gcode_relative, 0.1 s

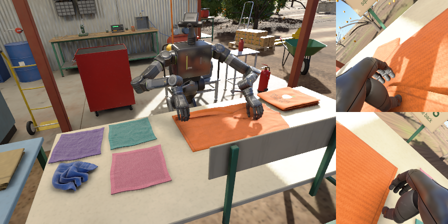R 556 -260 900, 0 0 -100, 100 1 0, 42, tips 15 18 124, 21 75 125, 4 75 125, -13 76 121, -28 78 109. L 599 184 825, 17 0 -99, -99 0 -17, 42, tips 15 -18 124, 21 -75 125, 4 -75 125, -13 -76 121, -28 -77 109. Base. Camera 1549 -607 1516, -85 21 -48, 27 96 -6

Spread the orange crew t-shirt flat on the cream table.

T1 G91 G1 X6.3 Y-0.6 Z0.6 A0.0 B0.0 C0.0 S41.9
T2 G91 G1 X9.5 Y3.6 Z8.4 A0.0 B1.1 C0.0 S41.7
T2 M100 (thumb) 0.0 0.3 1.0
